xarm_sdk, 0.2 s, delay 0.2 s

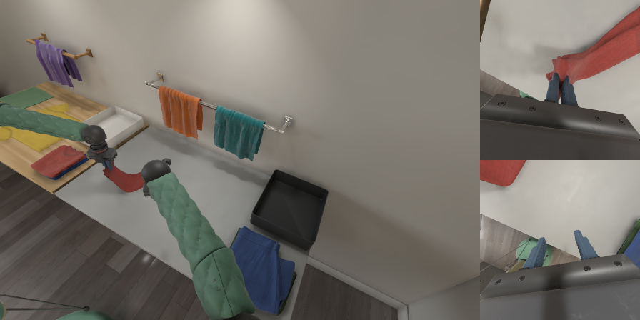R 647 -257 274, 20 21 -96, 59 -81 -5, 55. L 719 178 132, -1 0 -100, 42 -91 -1, 7. Base. Camera 288 -693 1011, 66 26 -70, 45 -89 9
right.set_servo_cartesian([647.0, -256.7, 273.7, -177.0, -16.4, 35.2])
right.set_gripper_position(424)
left.set_servo_cartesian([719.2, 177.6, 132.5, -179.7, 0.2, 25.0])
left.set_gripper_position(50)
base.move(0.0, 0.0, 0.0)

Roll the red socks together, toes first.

right.set_servo_cartesian([655.3, -241.4, 290.7, -182.4, -22.7, 52.4])
left.set_servo_cartesian([732.8, 164.5, 180.9, -179.8, 0.1, 19.4])
left.set_gripper_position(40)
